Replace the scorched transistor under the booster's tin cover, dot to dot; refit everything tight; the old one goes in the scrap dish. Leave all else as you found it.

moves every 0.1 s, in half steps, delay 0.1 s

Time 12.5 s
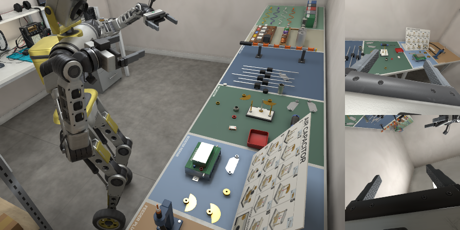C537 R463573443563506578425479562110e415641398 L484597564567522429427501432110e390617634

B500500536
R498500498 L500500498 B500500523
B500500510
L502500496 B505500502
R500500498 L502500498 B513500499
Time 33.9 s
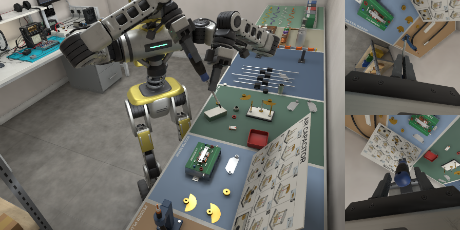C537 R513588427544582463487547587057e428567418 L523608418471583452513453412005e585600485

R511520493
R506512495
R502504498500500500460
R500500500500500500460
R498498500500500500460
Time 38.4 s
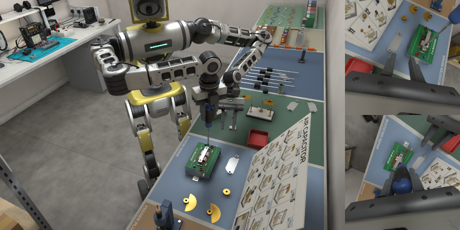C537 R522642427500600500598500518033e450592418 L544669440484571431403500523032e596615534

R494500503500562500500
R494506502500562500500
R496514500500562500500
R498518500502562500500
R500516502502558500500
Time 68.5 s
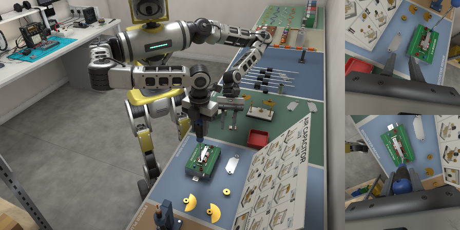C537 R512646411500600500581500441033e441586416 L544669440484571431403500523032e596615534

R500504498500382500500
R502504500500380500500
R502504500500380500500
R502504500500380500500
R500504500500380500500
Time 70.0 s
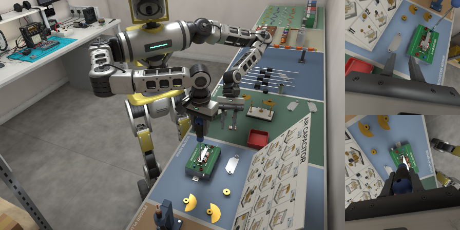C537 R513645412500600500408500539033e441591415 L544669440484571431403500523032e596615534

R498504500498378500500
R500504500498380500500
R500504498500380500500
R500504498500380500500
R500504498500396500500
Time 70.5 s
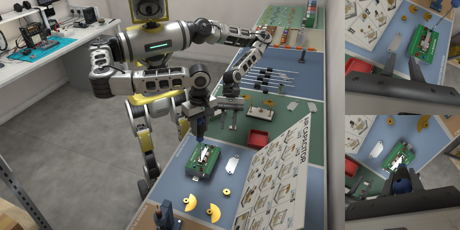C537 R512645412500600500425500434033e441592415 L544669440484571431403500523032e596615534

R500494498500474500500e500492500
R500486500500558500500
R500488500500598500500
R500498502500608500500
R502502500500608500500
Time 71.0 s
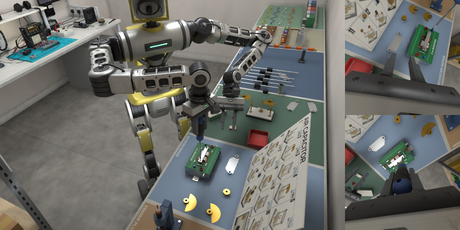C537 R512644411500600500413500452033e441590415 L544669440484571431403500523032e596615533

R502502500500608500500
R502500500500608500500
R502500500500608500500
R500500500500608500500
R500500500500608500500e498488502
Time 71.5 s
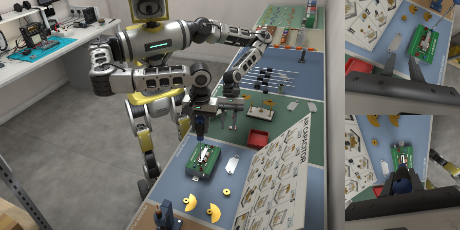C537 R513644411499600500413499550033e441590415 L544669440484571431403500523032e596615533

R500498498500608498500
R502498498500608500500
R500498500500608500500
R500500500500608500500
R500500498500608500500
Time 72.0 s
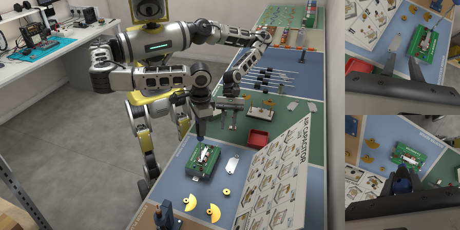C537 R513644411500600500497500600033e441588415 L544669440484571431403500523032e596615534

R500500498500608500500
R500500500500608500500
R498500500500608500500
R498500500500608500500
R498498500500608500500
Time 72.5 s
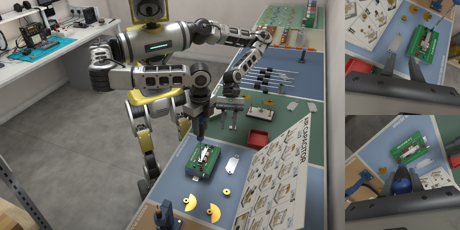C537 R513644411500600500584500554033e441586416 L544669440484571431403500523032e596616534

R500498500500608500500
R500500500500608500500
R500508500500608500500
R498514500500600500500
R498510500500562500500
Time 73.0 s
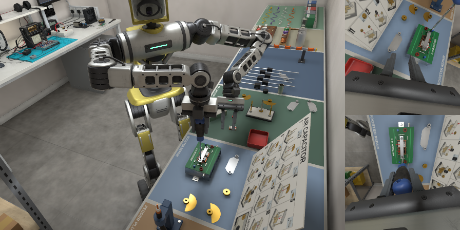C537 R513645411500600500594500465033e441585416 L544669440484571431403500523032e596616534

hold
R500504500500502500500
hold
R500504500500490500500
R500504498500450500500
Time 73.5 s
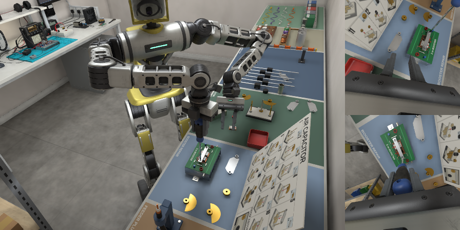C537 R512645411500600500581500442033e441585416 L544669440484571431403500523032e596616534

R500504498500406500500
R502504500500384500500
R502504500500380500500
R502504500500380500500
R500504500500378500500
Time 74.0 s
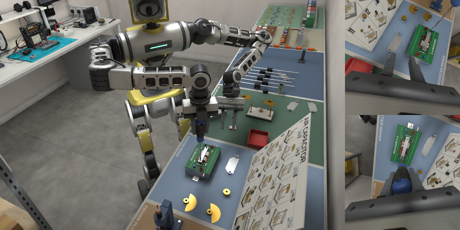C537 R513645411500600500596500528033e441587416 L544669440484571431403500523032e596616534

R500504500500378500500
R500504500500380500500
R500504500500380500500
R500504500500380500500
R500504500500380500500e498498500
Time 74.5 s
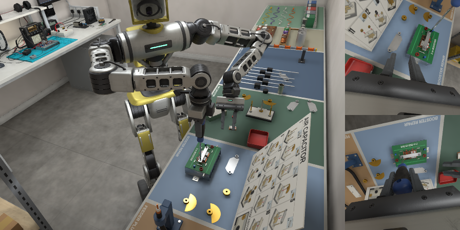C537 R513645411500600500527500596033e441589415 L544669440484571431403500523032e596616534

R500504500500380500500
R500504502498378500500
R498504502498380500500
R498504500500380500500
R498504498500380500500 L500500500
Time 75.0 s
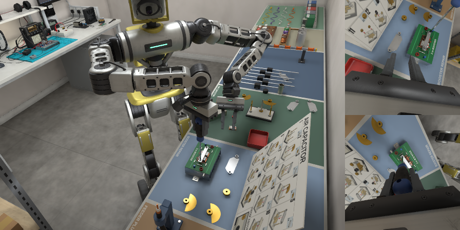C537 R513645412500600500425500566033e441589415 L544669440484571431403500523032e596615534

R498504498500382500500
R498504498500382500500
R498504498500380500500
R500504500498380500500
R500504500498380500500
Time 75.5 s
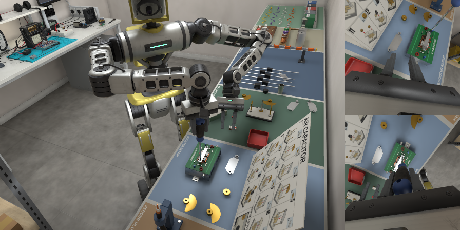C537 R512645412500600500408500462033e441591415 L544669440484571431403500523032e596615534

R500502498500396500500
R500494498500476500500
R500486500500562500500
R500488500500600500500
R500498502500606500500
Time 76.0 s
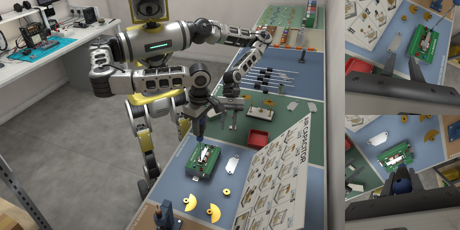C537 R512644411500600500424500435033e441590415 L544669440484571431403500523032e596615534

R502502500500608500500
R502502500500608500500
R502500500500608500500e500488502
R502498500500608498500
R502498500500608498500
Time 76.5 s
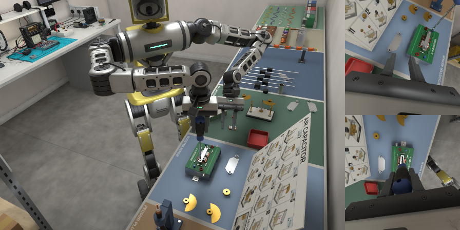C537 R513644412499600500402499521033e441589415 L544669440484571431403500523032e596615534

R500500498500608500500
R500500498500608500500
R500498500500608500500
R500500500500608500500
R500500498500608500500
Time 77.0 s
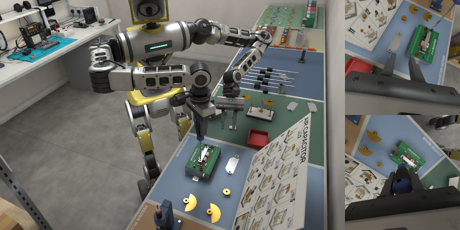C537 R513644411500600500467500594033e441588415 L544669440484571431403500523032e596615534

R500500498500608500500
R500500500500608500500
R500500500500608500500
R500498500500608500500
R498498498500608500500
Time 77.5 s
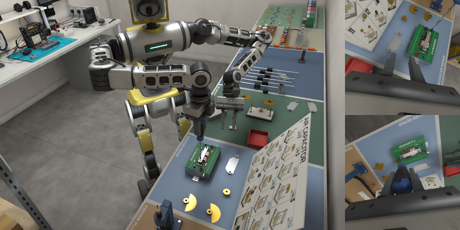C537 R513644411500600500563500577033e441586416 L544669440484571431403500523032e596615534

R498500498500608500500
R498500500500608500500
R500500500500608500500
R498508500500608500500
R498514502500600500500
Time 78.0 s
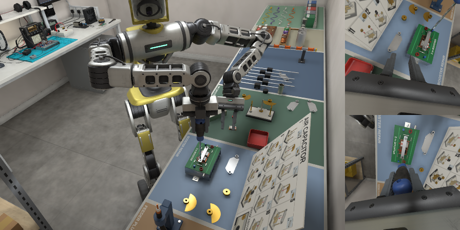C537 R513644411500600500597500476033e441585416 L544669440484571431403500523032e596615534

R500510502500562498500
R500504500500522500500
hold
hold
R500504500500450500500
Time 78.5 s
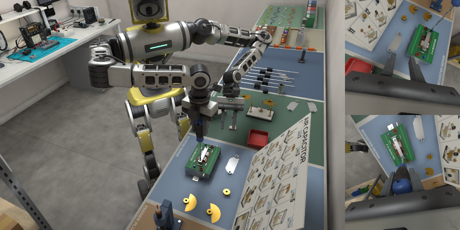C537 R512645411500600500581500441033e441584416 L544669440484571431403500523032e596615534

R502504500500400500500
R502504498500382500500
R502504500500378500500
R500504500500378500500
R500504500500380500500
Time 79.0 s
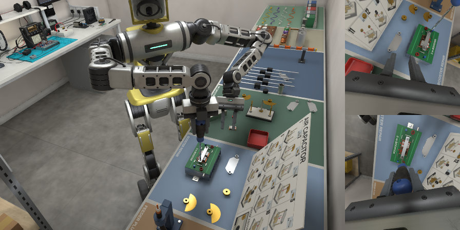C537 R513645411500600500596500529033e441587416 L544669440484571431403500523032e596616534

R500504500500380500500e502504498
R500504500500380500500
R500504500500380500500
R500504500500380500500
R500504502500380500500
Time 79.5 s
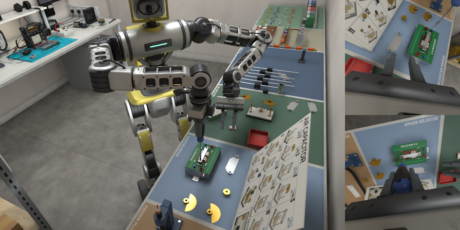C537 R513645411500600500527500596033e441588415 L544669440484571431403500523032e596615534

R500504502498380500500
R500504502498380500500
R498504500500382500500
R498504500500382500500
R498504500500380500500
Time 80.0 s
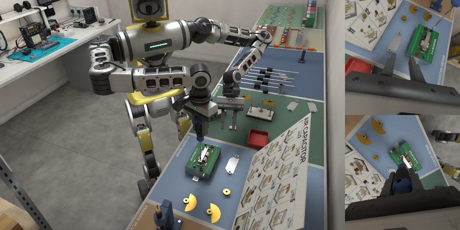C537 R513645412500600500418500558033e441590415 L544669440484571431403500523032e596615534

R498504500498380500500
R498504498500382500500
R498504498500382500500
R500504498498380500500
R500504498498380500500
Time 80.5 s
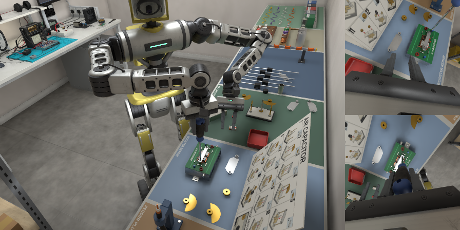C537 R512645412500600500408500462033e440591415 L544669440484571431403500523032e596615534

R500502498500396500500
R500494498500476500500
R500486500500560500500
R500488502500600500500
R502498502500608500500
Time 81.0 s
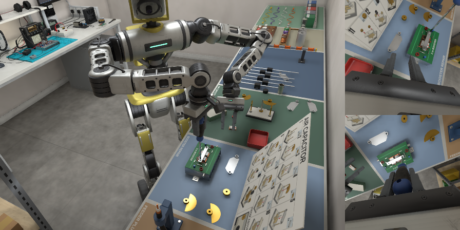C537 R512644411500600500425500434033e441590415 L544669440484571431403500523032e596615534

R502502500500608500500e498488502
R502502500500608500500
R502498500500608500500
R500498500500608500500
R500500498500608500500
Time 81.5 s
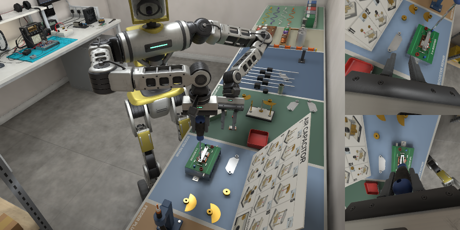C537 R513644412500600500405500531033e441588415 L544669440484571431403500523032e596615534

R502500498500608500500
R502500500500608500500
R500500500500608500500
R500500498500608500500
R500498498500608500500
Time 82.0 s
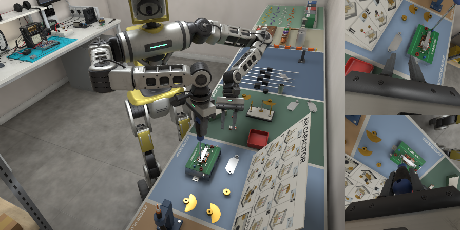C537 R513644411500600500467500594033e441587415 L544669440484571431403500523032e596615534

R500498500500608500500
R500500500500608500500
R500500498500608500500
R498500498500608500500
R498500500500608500500
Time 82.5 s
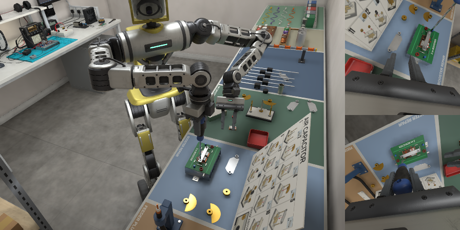C537 R513644411500600500571500570033e441586416 L544669440484571431403500523032e596615534

R498500500500608500500
R500498500500608500500
R498500500500608500500
R498508500500608500500e500488502
R498514500500600500500
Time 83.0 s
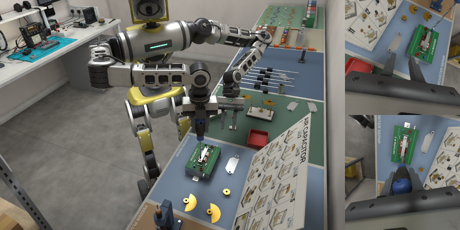C537 R513644411500600500599500486033e441584416 L544669440484571431403500523032e596615534

R500508502500562500500
R500504500500522500500
hold
hold
R502504500500448500500
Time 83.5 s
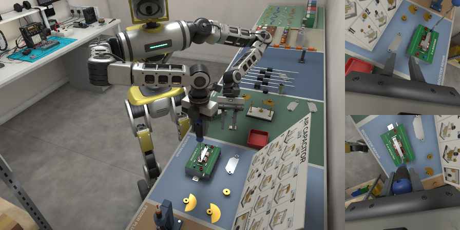C537 R512645411500600500581500441033e441583416 L544669440484571431403500523032e596615534

R502504500500398500500
R502504500500382500500
R502504500500380500500
R502504500500380500500
R500504500500380500500
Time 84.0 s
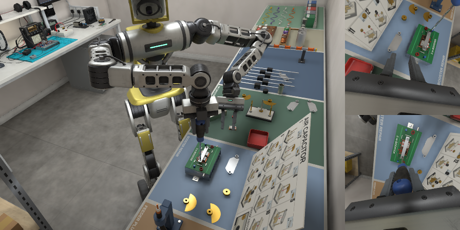C537 R513645411500600500596500528033e441585416 L544669440484571431403500523032e596615534

R500504500500380500500
R500504500500378500500
R500504500500378500500
R500504502500380500500
R500504502500380500500
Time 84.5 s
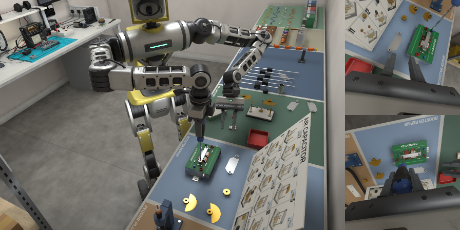C537 R513645411500600500516500599033e441588415 L544669440484571431403500523032e596615534

R500504502500380500500
R500504500500380500500
R498504500498378500500
R498504500498378500500
R498504500500380500500
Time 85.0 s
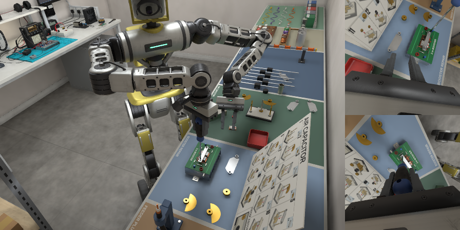C537 R513645412500600500418500558033e441590415 L544669440484571431403500523032e596615534

R498504500500380500500e498498500
R498504500498380500500
R498504498498380500500
R498504498500380500500
R498504496500380500500
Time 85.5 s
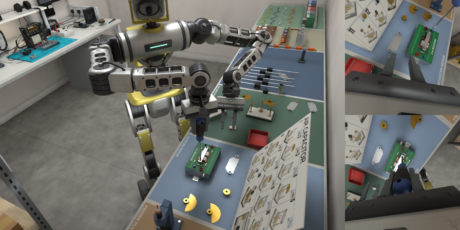C537 R512645412500600500412500452033e440590415 L544669440484571431403500523032e596615534

R500502498500394500500
R500494498500474500500
R500486500500560500500
R502488502500598500500
R502498502500606500500
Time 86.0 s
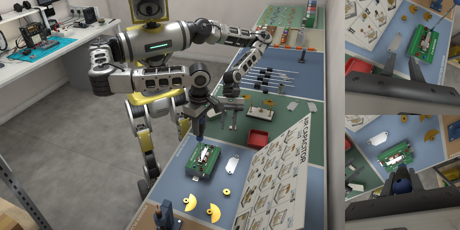C537 R512644411500600500431500428033e440590415 L544669440484571431403500523032e596615534

R502502500500608500500
R502502500500608500500
R502500500500608500500
R500500500500608500500
R500500500500608500500
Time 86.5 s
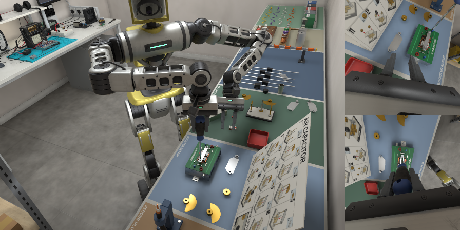C537 R513644412500600500402500520033e441589415 L544669440484571431403500523032e596615534

R500500498500608500500e498486502
R502500498500608500500
R502498498500608500500
R500498498500608500500
R500500498500608500500
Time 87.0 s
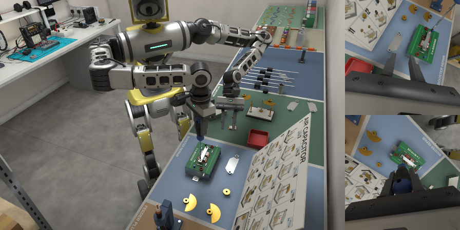C537 R513644411500600500477500597033e441586416 L544669440484571431403500523032e596615534

R500500500500608500500
R500500500500608500500
R500498498500608500500
R498498498500608500500
R498500500500608500500
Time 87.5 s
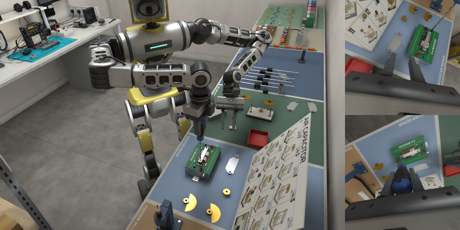C537 R513644411500600500563500577033e441585416 L544669440484571431403500523032e596615534

R498500500500608500500
R498500500500608500500
R498500500500608500500
R498506500500608500500
R498514500500600500500
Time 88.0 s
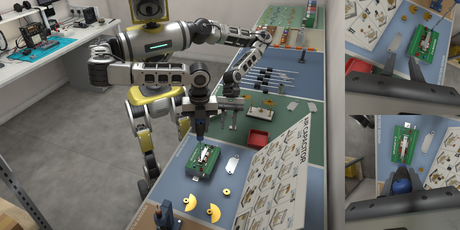C537 R513644411500600500599500486033e441583416 L544669440484571431403500523032e596615534

R500510500500562500500
R500504500500522500500
hold
hold
R502504500500450500500
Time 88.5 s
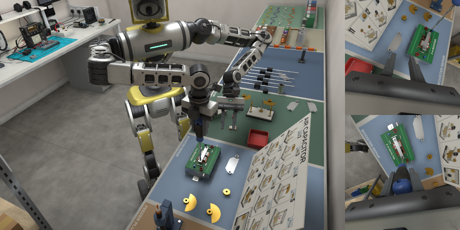C537 R512645411500600500581500441033e441582416 L544669440484571431403500523032e596615534

R502504498500400500500
R502504500500382500500
R502504500500380500500
R502504500500378500500
R502504500500378500500
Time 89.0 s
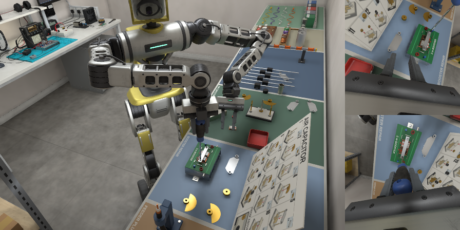C537 R513645411500600500596500528033e441585416 L544669440484571431403500523032e596615534

R502504500500380500500
R500504502500380500500e500502500
R500504502500380500500
R500504502500380500500
R500504502500378500500
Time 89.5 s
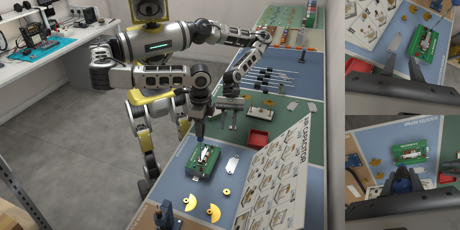C537 R513645411500600500517500599033e441587416 L544669440484571431403500523032e596615534

R500504502498378500500
R498504502498380500500
R498504500500380500500
R498504498500380500500
R498504500500380500500
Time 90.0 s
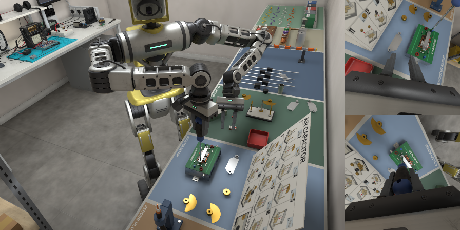C537 R513645412500600500419500558033e441589415 L544669440484571431403500523032e596615534

R498504500498378500500
R498504500498378500500
R498504498500380500500
R498504498500380500500
R498504498500380500500e498498500
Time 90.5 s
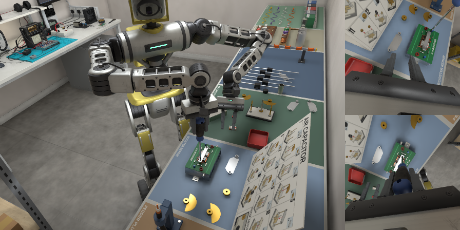C537 R512645412500600500407500462033e441590415 L544669440484571431403500523032e596615534

R498502498500394500500
R500494498500474500500
R502486500500562500500
R502488502500602500500
R502498502500610500500
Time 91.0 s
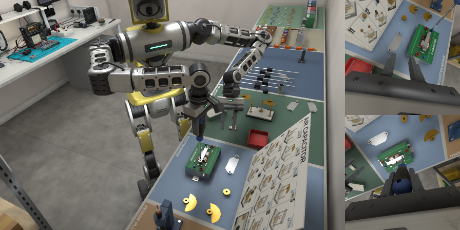C537 R512644411500600500431500428033e440589415 L544669440484571431403500523032e596615534

R502502500500610500500
R502502500500610500500
R502500500500610500500
R502498500500610500500
R502498498500610500500
